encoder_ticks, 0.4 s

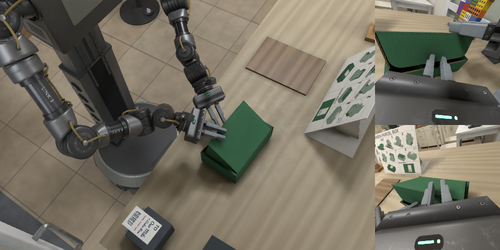R joints 38 18 -95 82 42 -33 47, 588 -14 166, 87 38 -30, 40 -92 0, 16. L joints 7 14 -47 83 12 -10 18, 539 48 110, 83 -46 -31, -48 -88 0, 16. Torso joints 945. Base. Camera 894 -479 1265, -34 34 -88, 80 59 -8
2476,2249,962,2985,2525,1672,2588,16,2125,2206,1517,2996,2185,1935,2248,16,945,0,0,2048

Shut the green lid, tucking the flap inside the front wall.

2439,2228,951,2927,2549,1713,2590,16,2091,2223,1516,3030,2198,1939,2237,16,945,0,0,2048
